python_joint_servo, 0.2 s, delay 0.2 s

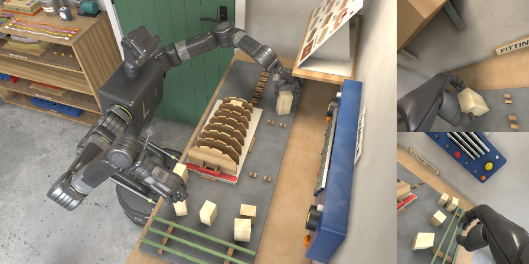R joints 146 78 -91 99 -88 94 -160, 455 -440 240, 3 0 -100, 100 0 3, 16, tips 15 32 124, 24 62 125, 7 62 125, -10 40 66, -21 39 60. L joints 120 31 -93 75 68 -89 70, 669 216 131, 0 0 -100, -88 -48 0, 61, tips 15 -9 124, 24 -85 126, 7 -85 126, -10 -40 66, -21 -39 59. Torso joints 159. Base. Camera 755 -819 1071, -30 58 -76, 92 37 -8
right.servo_j([2.546, 1.369, -1.595, 1.722, -1.542, 1.633, -2.790])
right.gripper.move(0.016)
right.move_thumb(0.015, 0.032, 0.124)
right.move_index(0.024, 0.062, 0.125)
right.move_middle(0.007, 0.062, 0.125)
right.move_ring(-0.010, 0.040, 0.066)
right.move_little(-0.021, 0.039, 0.060)
left.servo_j([2.092, 0.546, -1.618, 1.312, 1.190, -1.547, 1.230])
left.gripper.move(0.061)
left.move_thumb(0.015, -0.009, 0.124)
left.move_index(0.024, -0.085, 0.126)
left.move_middle(0.007, -0.085, 0.126)
left.move_ring(-0.010, -0.040, 0.066)
left.move_little(-0.021, -0.039, 0.059)
torso.move(0.159)
base.move(0.000, 0.000, 0.000)

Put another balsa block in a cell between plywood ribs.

right.gripper.move(0.015)
right.move_ring(-0.010, 0.041, 0.065)
right.move_little(-0.021, 0.039, 0.059)
left.servo_j([2.080, 0.550, -1.619, 1.322, 1.182, -1.538, 1.240])
left.gripper.move(0.052)
left.move_thumb(0.015, -0.016, 0.124)
left.move_index(0.023, -0.082, 0.126)
left.move_middle(0.007, -0.079, 0.125)
left.move_ring(-0.010, -0.040, 0.065)
left.move_little(-0.021, -0.039, 0.058)
